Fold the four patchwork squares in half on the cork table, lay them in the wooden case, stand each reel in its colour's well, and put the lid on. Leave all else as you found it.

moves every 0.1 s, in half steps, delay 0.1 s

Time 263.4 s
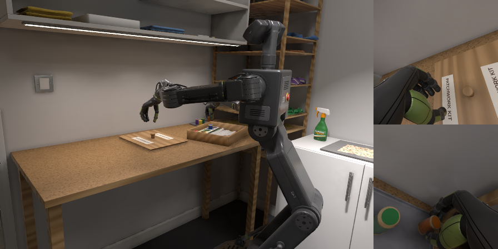C512 R551600775505597522457483589027t515525625i524567626m506567626r490540566l478539560e603561679 L456578626501600500591500459031t515476624i521430625m504430626r487430622l473428609e491533538

Rt501510498i500500499m500495499r500500497
Ri500497499l501501497
Rt500509498i500496499m500495498r500500497
Rt500509498i499495499m500494498r500500497l500500498
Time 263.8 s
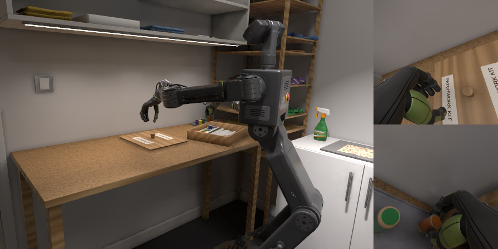C512 R551600775505597522457483589024t515528624i524568625m506566626r490540563l479540557e603561679 L456578626501600500591500459031t515476624i521430625m504430626r487430622l473428609e491533538

R500494496t500510498r500500497l500500498
R502480494r500500497l500500498
R503462488l500501498
R502440482t501511497i499495499m500494498r500501497l500501498
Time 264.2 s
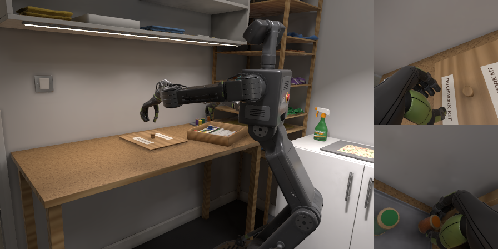C512 R551598774505597522457483589023t515528624i524568625m506565625r490540560l479540555e603561679 L455578626501600500591499459031t515476624i521430625m504430626r487430622l473428609e491533538

R501428477l500501498
R499434464500496500500r500501498l500501498
R494448449500494500500t501512497i499494499m500493498r500501498l500501498
R491468435500492500500t501513496i499493498m500493497
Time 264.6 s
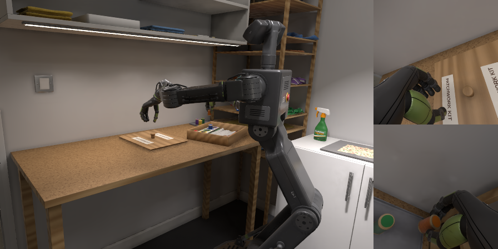C512 R551585768505597522455482588023t515528624i523568625m506565625r490541557l478541552e606562680 L456578626501600500591500459031t515476624i521430625m504430626r487430622l473428609e491533538

R488486426498488499500r499501499
R484496421498488499500r499501499
R484498421500488500500
R484500421499488502500
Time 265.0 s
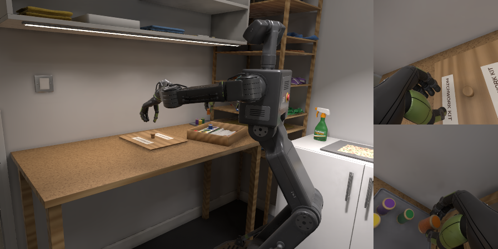C512 R548582752503597523448482584023t515528624i523567625m506565625r490542556l478542551e612569676 L456578626501600500591499459031t515476624i521430625m504430626r487430622l473428609e491533538

R485498422499488502500
R484498421498488499500
R484498421498486499500
R484496421500486500500
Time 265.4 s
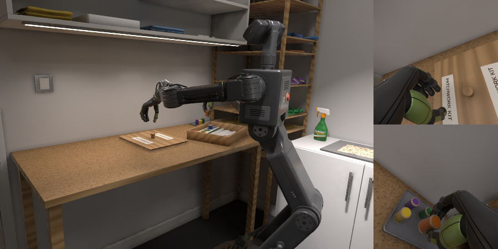C512 R544582735501597522441482578023t515528624i523567625m506564625r490542556l478542551e615575671 L456578626501600500591499459031t515476624i521430625m504430626r487430622l473428609e491533538

R485496422500488500500
R485498422498488499500
R484498421498488499500
R483498423500488500500
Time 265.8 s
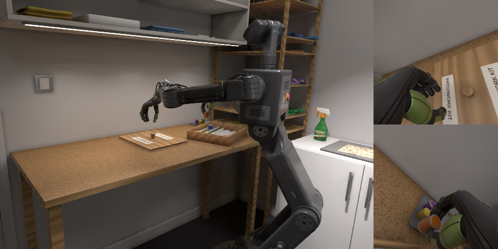C512 R540582718499597522433483572023t515528624i523567625m506564625r490542556l478542551e617579667 L456578626501600500591499459031t515476624i521430625m504430626r487430622l473428609e491533539

R484496424499488502500
R485498422499488502500
R484496421500486500500
R485498422498486499500t500514496i500495499r500501500
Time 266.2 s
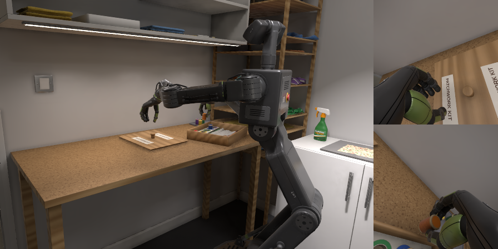C512 R536582701496597522427482566023t515528624i523567625m506564625r490542556l478542551e617583662 L456578626501600500591499459031t515476624i521430625m504430626r487430622l473428609e491533539

R485498422498488499500
R484498424500488500500
R483496423500488500500
R484496421500488500500
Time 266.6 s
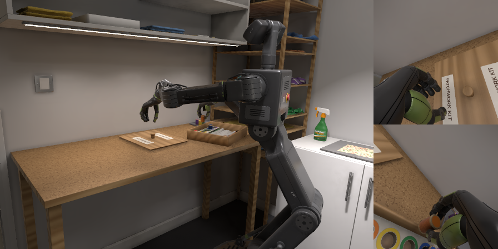C512 R533582685494597522421483558023t515528624i524567625m506565625r490543556l478542551e615586658 L456578626501600500591499459031t515476624i521430625m504430626r487430622l473428609e491533539

R484498421500488500500
R484500424500486500500
R485506427500488500500
R491530447500492500500e507512481
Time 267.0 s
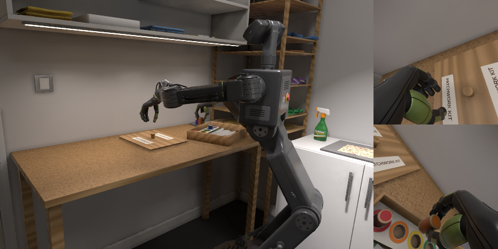C512 R529583668492597521415482550023t515528624i524567625m506565625r490543556l478542551e611589653 L455578625501600500591500459031t515476624i521430625m504430626r487430622l473428609e491533539

R497556472498496499500e531514481
R500556488e534512484
R500540496e525508487
R501520498e513504494
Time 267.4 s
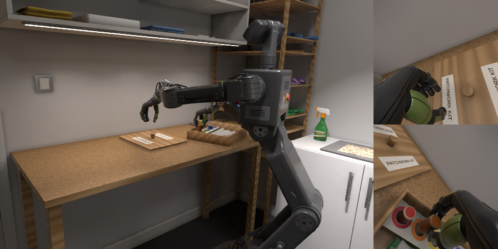C512 R528593662492598520414483548023t515528624i524567625m506565625r490543556l478542551e616591649 L456578625501600500591500459031t515476624i521430625m504430626r487430622l473428609e491533539

R501504498e504502500
Re502502501
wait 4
R500498500
hold
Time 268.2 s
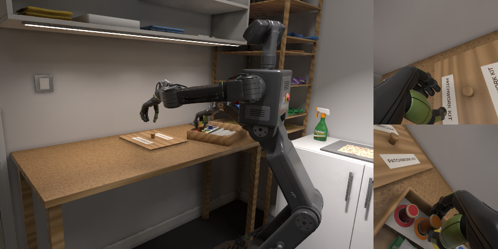C512 R528595662492598520414483548023t515528624i524567625m506565625r490543556l478542551e617592648 L455578625501600500591500459031t515476624i521430625m504430626r487430622l473428609e491533539

Rt502513497i499494499
R503498499
hold
hold
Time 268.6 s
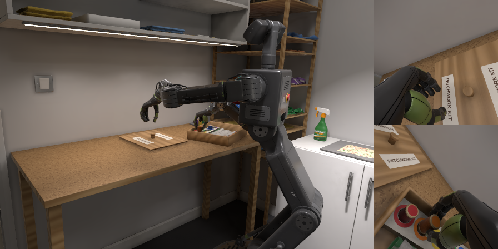C512 R528595662492598520414483548023t515528624i524567625m506565625r490543556l478542551e617592648 L455578625501600500591500459031t515476624i521430625m504430626r487430622l473428609e491533539

hold
R502498501
hold
hold
R501502498
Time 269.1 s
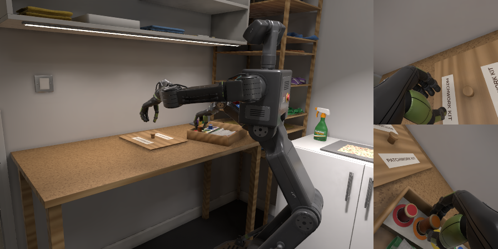C512 R528595663492598520414483548023t516528624i524567625m506565625r490543556l478542551e618592649 L455578625501600500591500459031t515476624i521430625m504430626r487430622l473428609e491533539

R501506498
R501508498
R501508498
R501508498
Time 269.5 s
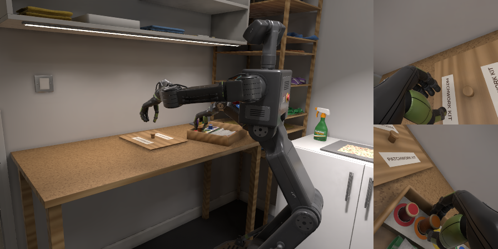C512 R528596663492598520414483548023t516528624i524567625m506565625r490543556l478542551e618592648 L455578625501600500591500459031t515476624i521430625m504430626r487430622l473428609e491533539

R501496498
R500494500
hold
hold
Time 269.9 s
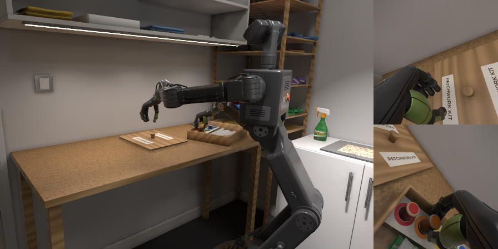C512 R528596663492598520414483548022t516528624i524567625m506564624r490543556l478542551e618592648 L455578625501600500591500459031t515476624i521430625m504430626r487430622l473428609e491533539

hold
Rt500514496i498493498m500495499
R502498497
R505498496
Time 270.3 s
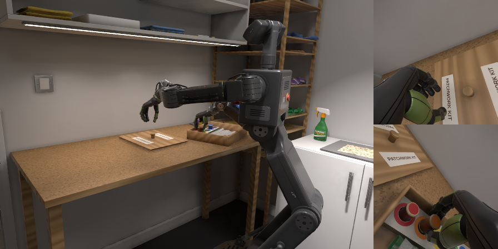C512 R528596663492598520414483548022t516528624i524567625m506564625r490543556l478542551e618592648 L456578625501600500591500459031t515476624i521430625m504430626r487430622l473428609e491533539

R505498496
hold
R501498498
R501502498
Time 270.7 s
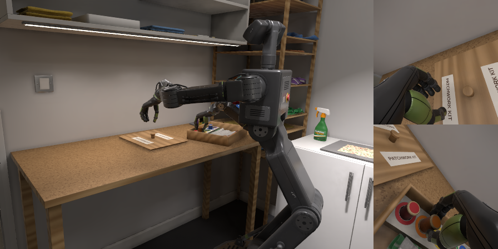C512 R528597662492598520414483548023t515529624i524567625m506565625r490543556l478542551e619592648 L455578625501600500591500459031t515476624i521430625m504430626r487430622l473428609e491533539

R501504498
R501504498
R501504498
R501504498
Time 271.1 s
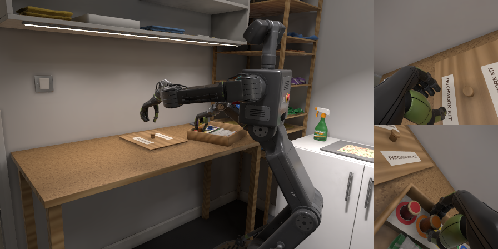C512 R528598663492598520414483548023t515529624i524567625m506565625r490543556l478542551e619592648 L455578625501600500591500459031t515476624i521430625m504430626r487430622l473428609e491533539

R501502498
hold
hold
R502498497t501511497i499494498
R505498496t501505499i500497499m500498499
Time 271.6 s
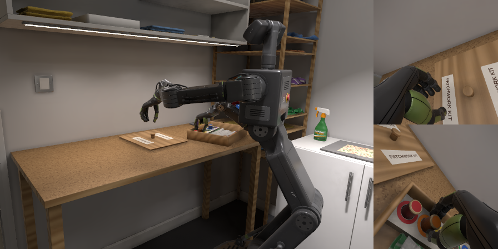C512 R528599663492598520414483548023t515529624i524567625m506565625r490543556l478542551e620592647 L455578625501600500591500459031t515476624i521430625m504430626r487430622l473428609e491533539

R505496496t500499500i500501500m500501500
R504494498t500497500i500503500m500503500
R502492497t500496500i500504500m500504500
R501488498t500497500
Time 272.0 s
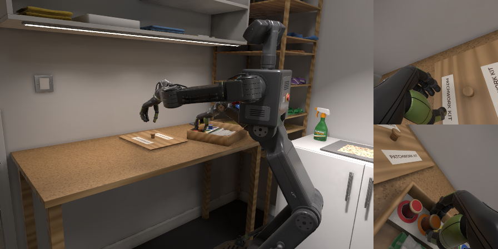C512 R529598662492598520414483548026t515527624i524569625m506566625r490543556l478542551e620592647 L455578625501600500591499459031t515476624i521430625m504430626r487430622l473428609e491533539

R501484498t500497500i499500500m500503500r500498502l500499502
R501480498i500499500r500497504l501498503
R501476498r500498507l501498506
R502472497l500499503
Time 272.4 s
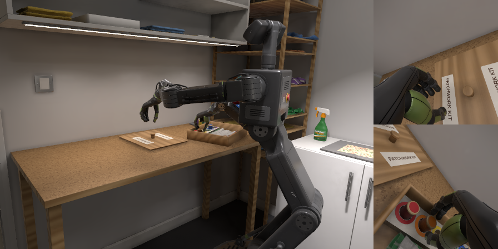C512 R529595662492598520414483548032t515524624i523571625m506570625r490541558l478541553e619592648 L455578625501600500591500459031t515476624i521430625m504430626r487430622l473428609e491533539

R502474497r500500504l500500502
R501476498r500500502l500500502
R501484498r500500502
Rr500500502
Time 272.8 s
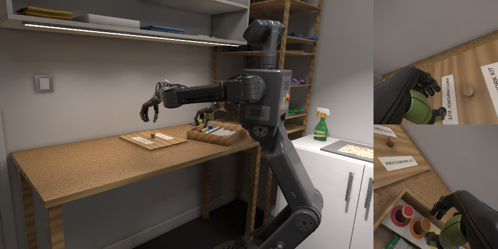C512 R529590662492598520414483548033t515523624i524571625m506570625r490540564l478540556e615591649 L455578625501600500591500459031t515476624i521430625m504430626r487430622l473428609e491533539

Rr500500502l501500502
hold
R502498501t500496500i500504500m500504500
R503498518499502502500
R505496541499504502500
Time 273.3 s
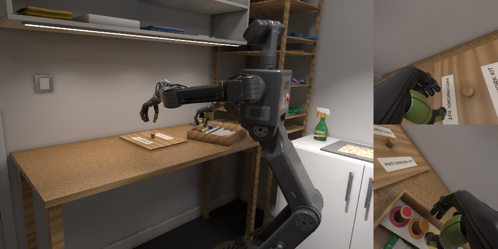C512 R529590663492598520414483548036t515522624i524572625m506572625r490540566l479539559e615591650 L455578625501600500591500459031t515476624i521430625m504430626r487430622l473428609e491533539

R508496562499506502500
R510496577498506503500
R510496585498506503500
R512494586498508503500
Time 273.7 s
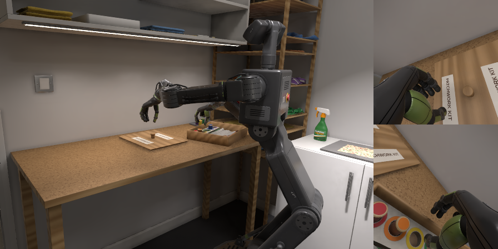C512 R530589678491598519416483552040t515519624i524575625m506574625r490540566l479539559e618589654 L455578625501600500591500459031t515476624i521430625m504430626r487430622l473428609e491533539

R510494585498508503500
R509494584498508503500
R510494585499508502500
R511494583499508502500
